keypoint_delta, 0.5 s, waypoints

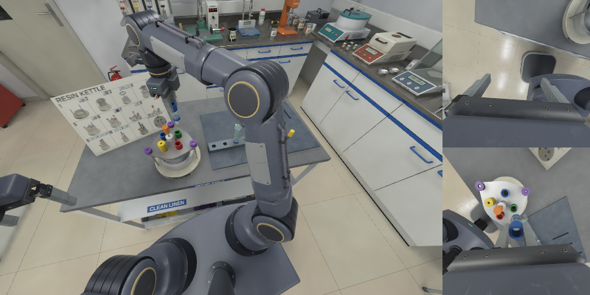R -178 353 431, 0 100 0, 21 0 98, 27. L -427 373 78, 0 100 0, 93 0 37, 110. Base. Head -22 55. Camera 659, 0 82 57, 100 0 0

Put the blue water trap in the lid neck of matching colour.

R415513487505501526494501474 L499500500501500500501501500 B500500500
